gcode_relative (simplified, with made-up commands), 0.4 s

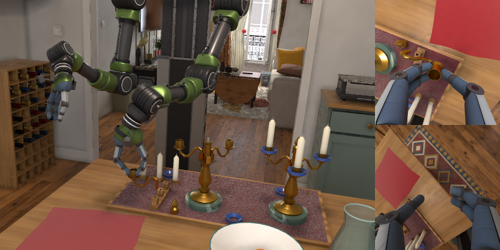R 539 -320 255, 34 -7 -94, -64 -75 -17, 51, tips 0 -35 145, 12 33 146, -12 33 146. L 636 -13 133, 6 14 -99, 21 -97 -12, 16, tips 0 14 144, 12 -19 147, -12 -20 146. Base. Camera 1687 325 632, -94 -15 -30, -18 98 6

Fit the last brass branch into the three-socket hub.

T1 G91 G1 X0.0 Y0.0 Z0.0 A0.0 B0.0 C0.0 S51.0
T2 G91 G1 X28.6 Y35.5 Z10.0 A10.4 B-9.8 C-22.9 S1.3
